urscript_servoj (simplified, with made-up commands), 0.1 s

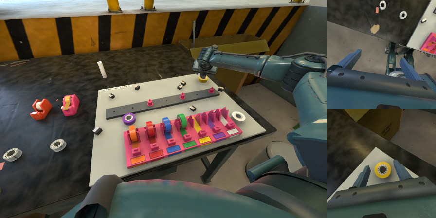R joints 88 57 -97 80 46 -69 -100, 619 -486 61, 50 -50 -71, -70 -71 1, 67. L joints 12 127 19 113 -43 100 -149, 289 336 312, 0 0 -100, 0 -100 0, 110. Torso joints 266. Base. Head -22 45. Camera 105 -30 417, 66 -26 -70, -37 -93 0
right: servoj([1.5360, 1.0002, -1.6895, 1.4008, 0.7954, -1.1963, -1.7504])
right: rq_move(101)
left: servoj([0.2010, 2.2118, 0.3382, 1.9793, -0.7559, 1.7504, -2.6084])
left: rq_move(0)
set_torso([0.266])
set_base([0.000, 0.000, 0.0000])
set_head([-0.3810, 0.7784])

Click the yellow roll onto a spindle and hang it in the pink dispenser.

right: servoj([1.5129, 0.9941, -1.6936, 1.3929, 0.7812, -1.1778, -1.7317])
set_base([0.000, 0.000, -0.0001])
